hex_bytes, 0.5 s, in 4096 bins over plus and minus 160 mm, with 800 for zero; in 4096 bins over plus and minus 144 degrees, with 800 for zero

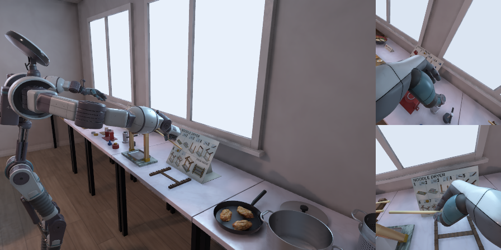R -117 505 1528, -35 75 57, 91 12 41, 0, tips 21 45 153, 25 69 155, 8 55 79. L -762 345 2152, 81 58 -8, -9 0 -100, 47, tips 21 -24 153, 30 -91 155, 6 -91 154. Base. Camera 1577, 1 26 97, 100 -3 0

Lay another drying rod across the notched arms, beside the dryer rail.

CCE4AB90A80080B816FFF8008008008008008008008008008008008008008008009C4800800800800800800800800800800800800
